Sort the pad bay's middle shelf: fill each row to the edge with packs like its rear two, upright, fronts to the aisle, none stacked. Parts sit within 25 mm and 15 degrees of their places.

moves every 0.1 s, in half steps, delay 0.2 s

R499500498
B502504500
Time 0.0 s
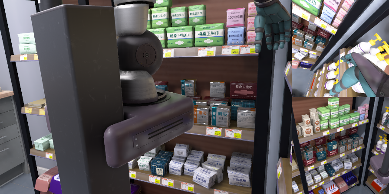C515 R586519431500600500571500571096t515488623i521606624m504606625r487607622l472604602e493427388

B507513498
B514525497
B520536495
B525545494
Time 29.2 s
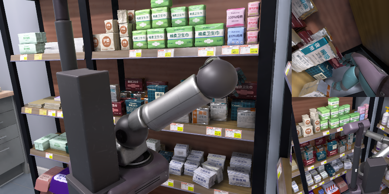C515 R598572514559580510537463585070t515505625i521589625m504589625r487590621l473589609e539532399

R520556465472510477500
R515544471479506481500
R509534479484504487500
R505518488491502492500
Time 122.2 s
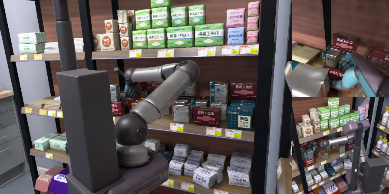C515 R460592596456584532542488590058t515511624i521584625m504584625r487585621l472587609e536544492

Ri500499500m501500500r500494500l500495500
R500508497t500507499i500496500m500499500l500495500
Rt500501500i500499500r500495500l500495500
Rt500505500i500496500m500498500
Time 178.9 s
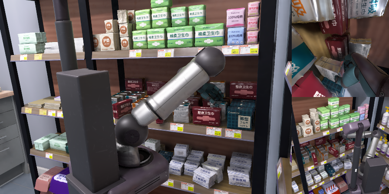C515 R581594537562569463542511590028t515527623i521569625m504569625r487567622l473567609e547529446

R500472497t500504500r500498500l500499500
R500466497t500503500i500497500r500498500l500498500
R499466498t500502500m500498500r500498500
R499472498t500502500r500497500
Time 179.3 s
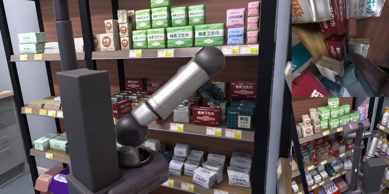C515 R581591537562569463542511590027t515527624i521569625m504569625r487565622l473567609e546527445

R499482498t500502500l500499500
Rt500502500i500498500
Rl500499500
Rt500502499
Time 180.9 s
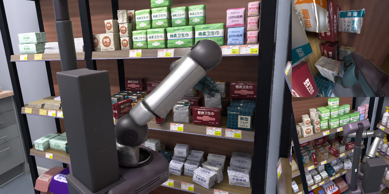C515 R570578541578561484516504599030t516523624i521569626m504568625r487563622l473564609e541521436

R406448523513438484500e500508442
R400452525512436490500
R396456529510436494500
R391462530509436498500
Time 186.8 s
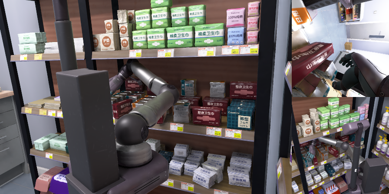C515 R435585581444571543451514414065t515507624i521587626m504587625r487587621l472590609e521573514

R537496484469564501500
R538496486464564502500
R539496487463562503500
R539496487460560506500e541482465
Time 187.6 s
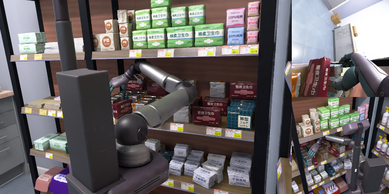C515 R449584577475588540406488467065t515507624i521587626m504587625r487587621l472589609e537568501

R533498492453554509500
R530498495451552511500
R527500498450550512500e511484482
R526502499449550515500
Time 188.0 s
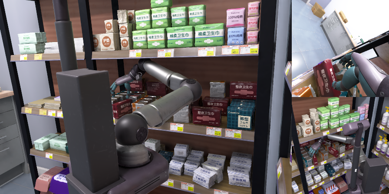C515 R455584575480595522402478503065t515507624i521587626m504587625r487587621l472589609e541563496

R524504500451548516500
R521504500455544518500
R518504500465536517500
R514504498475526514500
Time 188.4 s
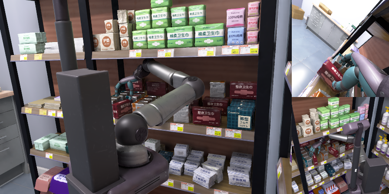C515 R459585575474597500411476538065t515507624i521587626m504587625r487587621l472589609e543561493

R507504496487516509500
hold
hold
hold
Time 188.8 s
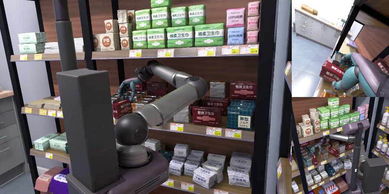C515 R461586575466593490419476554065t515507624i521587626m504587625r487587621l472589609e545561491

R499498498
hold
R496500501
R487504506
R481514511
R479524513500498500500
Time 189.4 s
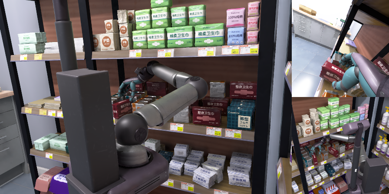C515 R460586575465593490420476554065t515507624i521587626m504587625r487587621l472589609e544561492

R484534509
R491540502e499530511
R497540500t500506500i500497500m500495500r500495500l500496500
R500536497
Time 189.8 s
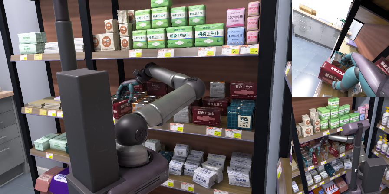C515 R457591577465593490419476554065t515507624i521587626m504587625r487587621l472589609e543564495

R500528497m500495500r500495500l500496500
Ri500497500l500498500
Rt500501500i500500499
Rt500506500i500498500m500498500
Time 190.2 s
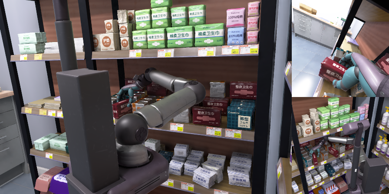C515 R457597577465593490419476554056t515512624i521584626m504582625r487582621l472585609e543567495

Rt500510500i500491500m500489500r500489500l500490500
Rt500511500i500488500m500488500r500488500l500489500
Rt500505500i500488500m500493500r500489500l500490500
Rt500503500i500494500m500496500l500497500
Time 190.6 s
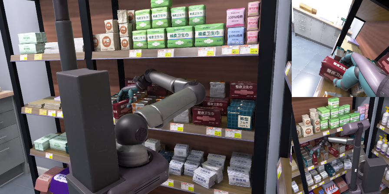C515 R457597577465593490419476554043t515519624i521578626m504576626r487577622l472579610e543567495

Rt500500499i500499500m500499500r500495500l500494500
Rt500506499i500497499m500497499r500495500
Rt501511498i500494499m500496499r500495500l500494500
Rt501513498i500493499m500496499
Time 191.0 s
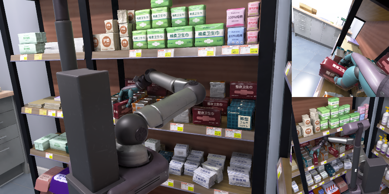C515 R457597577465593490419476554035t515521624i521571626m504570626r487568622l472570610e543567495

R500494497
R500486497t500510498i500495499m500497500r500497500l500498500
R500474497t500507499r500496500
R500464497t499504499i500497499l500498500
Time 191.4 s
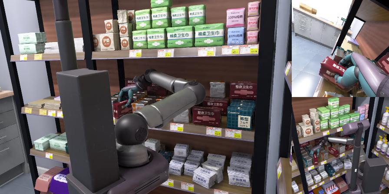C515 R457597577465593490419476554025t516527624i521568625m504567625r487566622l472566610e543567495

R500460497t499503500l500498500
R500462497t499502500i500498500r501497499
R500472497t499502500
Rl500499500
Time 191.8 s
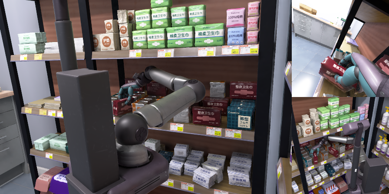C515 R457592577465593490419476554025t516526624i521567625m504566625r487564622l472564610e543563495

R500492497r500497499
Rt499503499l500499500
hold
Ri500499500
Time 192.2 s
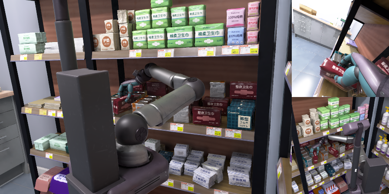C515 R457589577465593490419476554026t516525625i521566625m504566625r487563622l472563610e542563495

hold
Rt499503500m500499500
hold
hold
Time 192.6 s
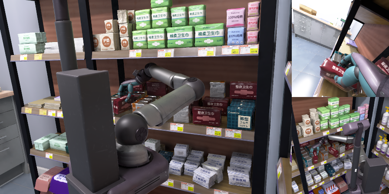C515 R457589577465593490419476554027t516524625i521566626m504565625r487562622l472562610e542563495

hold
Rm500498500r500497500l500499500
hold
R499496496
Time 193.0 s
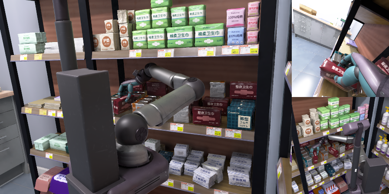C515 R457589577465593490419476554027t516524625i521566626m504565625r487562622l472562610e542563495

R500488494500502503500t499504499i500499500
R502474490501504507500
R507454483503506516500
R513438475507508523500e532516467
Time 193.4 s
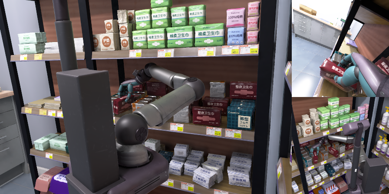C515 R457588577465593490420475554026t516524625i521566626m504565626r487561622l472562610e543562494

R522420468508512530500e545524451
R534412460507516536500
R547414457507518536500
R560430453505520533500
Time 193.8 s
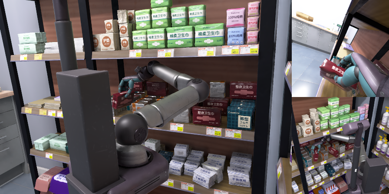C515 R459578574452588496427463557026t516524625i521566626m504565626r487561622l472562610e549565486

R580450455501524528500
R597468453497528524500
R613482453494532518500e549524386
R623492452493534514500
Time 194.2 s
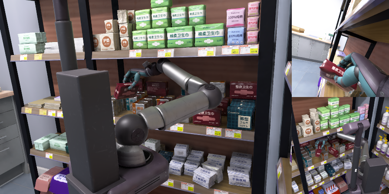C515 R469566567437577505443449564026t516524625i521566626m504565626r487561622l472562610e558569471

R627498451495536510500
R628502453495536507500
R628500453495538504500
R627500454495538504500
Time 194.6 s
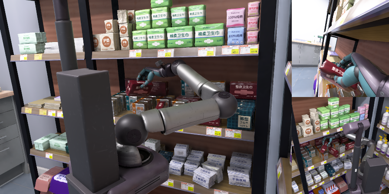C515 R490565559433572516462447576026t516524625i521566626m504565626r487561622l472562610e565571450

R627498454496538501500e500494387
R627496457497538500500e494494392
R626494460497538497500e489490401
R628494461499538496500e485488412
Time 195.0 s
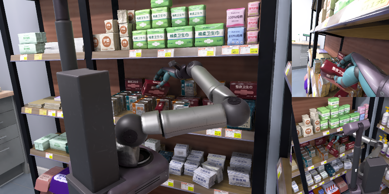C515 R512565552436571529481448584026t516524625i521566626m504565626r487561622l472562610e565570430

R629496465496538493500e482478421
R629500468493538492500e480472430
R627508472489538491500e479464445
R625518476487536488500
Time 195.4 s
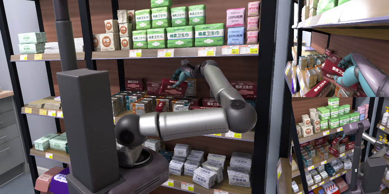C515 R534564546446573542499450587026t516524625i521566626m504565626r487561622l472562610e562567416

R619534482483536486500
R612552485477534486500
R600566490473532487500
R588576495471530485500
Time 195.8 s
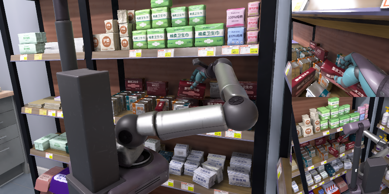C515 R555569542460580545515457589026t516524625i521566626m504565626r487561622l472562610e558560410

R572576498473524487500
R557570501475520490500e496468522
R541560502479514491500e499476527
R531552505483510493500
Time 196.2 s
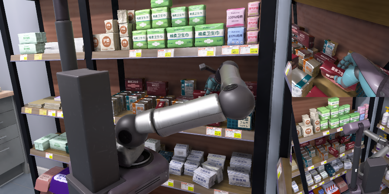C515 R571582541473589537527470592026t516524625i521566626m504565626r487561622l472562610e556552412

R519542507
R511534509495504497500
R506526510
R505520509
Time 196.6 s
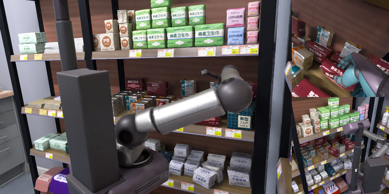C515 R576591541477593530531478592026t516524625i521566626m504565626r487561622l472562610e557550415

R502512506t499500500i500502500m500503500r501503500l500504500
Rt499493500i500510500m500510500r500513500l499512501
Rt499489500i500514500m500514500r501517500l499516501
Rt500489499i500513499m500514499l499518499
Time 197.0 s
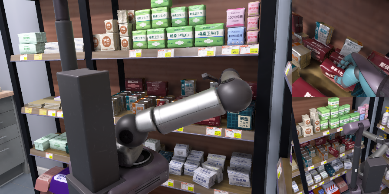C515 R577594543478593529532478592028t515524625i521567626m504566626r487563622l472564610e557551417

Rr500511499l501512499
Rt500497500i500503500m500504500r500506499l501507499
hold
hold
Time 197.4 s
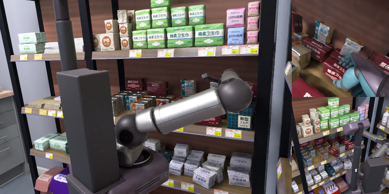C515 R577595543478593529532478592054t515512624i521581625m504582625r488580622l472583610e557551417

hold
hold
hold
R496500501
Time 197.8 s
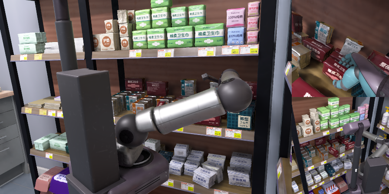C515 R577595543478593529532478592055t515512625i521582626m504582626r488582621l472584610e557551417

hold
hold
hold
hold
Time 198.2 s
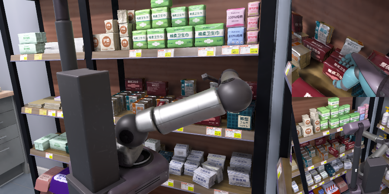C515 R577595543478593529532478592055t515512625i521582626m504582626r488582621l472584610e557551417

R499492498506500498500
R497484497515500495500t500495500i500505500m500505500r500505500l500505500
R498474494520500493500t500493500i500507500m500507500r500507500l500507499
R493464492520500493500
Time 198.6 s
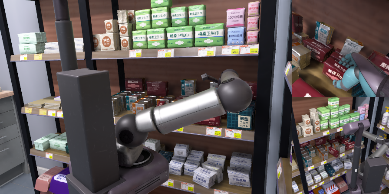C515 R577594543479592532531475592056t515511625i521583626m504583626r488583622l472586610e557551416

R487452485516502494500
R476446476507502496500
R469450461503504497500e472470458
R464462449
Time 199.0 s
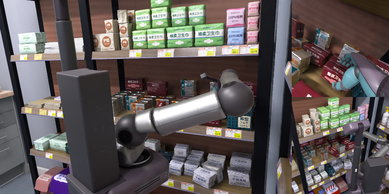C515 R576587542483590541531465588068t515505625i521589626m504589626r488589622l472591609e555551410

R460478432500504497500
R453490419500504497500
R454502416502504496500
R457508423503504497500
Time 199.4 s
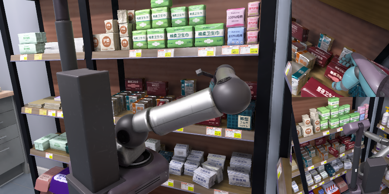C515 R569582531486590542533464588069t515505625i521589626m504589626r488589621l472591609e548546399

R467514441
R475512458
R485508476
R492504488500500500500
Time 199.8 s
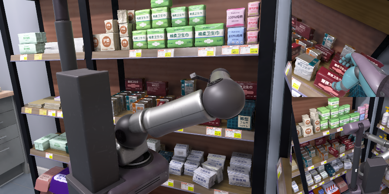C515 R563584520488589543534463586069t515505625i521589626m504589626r488589621l472591609e541546388

hold
hold
hold
hold
R501504507500502500500
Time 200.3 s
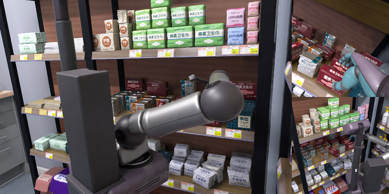C515 R563584519488589543534463586069t515505625i521589626m504589626r488589621l472591609e540546387

R503510513500504500500
R506522519500506500500e506486519
R507532518500506500500e507486520
R503540513e509494516
R501544507500504500500t500504500i500496500m500495500r500495500l500495500e508498509
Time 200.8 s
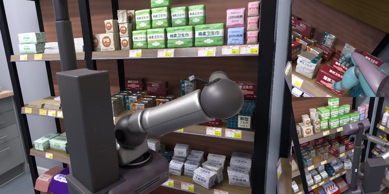C515 R564587521488589544536463586069t515505625i521589626m504589626r488589621l472591609e541544390

R498542501l500495500e508504506
R497538500i500496500m500495500r500495500l500496500e507506505
R499532498502500499500t500501500i500500499m500499500l500501499e505506503
R497528500t500505500i500498500m500499500l499503498
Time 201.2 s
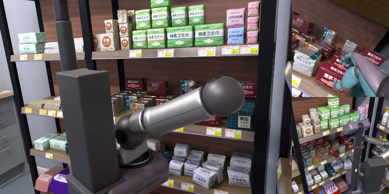C515 R564594523489589544538463585062t515508625i521585626m504585626r488585621l473584611e542544391

Rt500501500i500499500l499503498
R497508500t500505499i500496500m500497499l499503498
Rt500499500i500499500m500499500l499503498
Rt500505500i500495500m500494500r500494500l499503498
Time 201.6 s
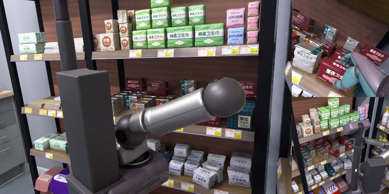C515 R564598523489589544537462585058t515511625i521584625m504583626r488584622l474582611e543545392

Rt500511500i500488500m500488500r500488500l499497498
Ri500488500r500488500
Rt500503500i500498500m500499500r500494500l499493498
Rt501508499i500497500m500499500r500495500l499492499
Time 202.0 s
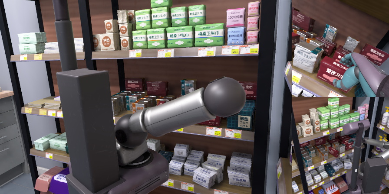C515 R564599523490589544537462585042t515518625i521575625m504574625r488576622l473580611e543545392

Rt501513498i500494499m500498499r500496500l500492500
R499496498
R499488498t500511498i500494499m500496499r500496500l500496500
R499476498t500509498i500495499m500496500r500496500l500496500
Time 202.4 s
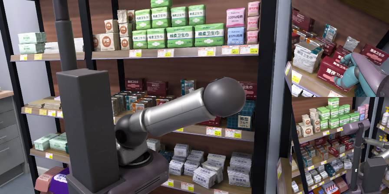C515 R564599523490589544537462585032t516524624i521571625m504571625r488570622l472571609e543545392

R497468500t500508498i500495499
R497464500i500495499m500497500r500497500
R497474500t499506499r500497500l500498500
Rt499503500i500497500m500499500
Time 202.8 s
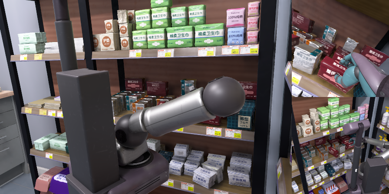C515 R564595523490589544537462585026t516528624i521568625m504568625r487567622l472568609e542544391

R499494498t499502500i500498500l500498500
Rt499502500r500498499l500498500
Rr500497499
Rt499502500i500499500
